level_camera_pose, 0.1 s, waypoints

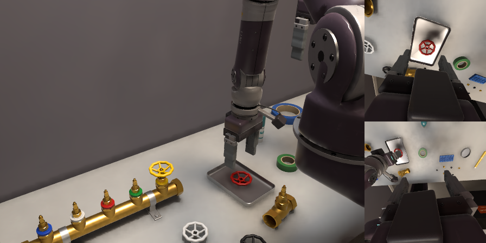R 309 301 841, 0 100 -1, 78 0 63, 94. L 146 553 750, -1 100 -2, 72 2 70, 76. Camera 647, 0 51 86, 100 1 0
R577575460500600499578500563094 L536638438499600498572502570076

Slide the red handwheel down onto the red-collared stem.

R577575460500600500578500563094 L538649438500600499572501570076
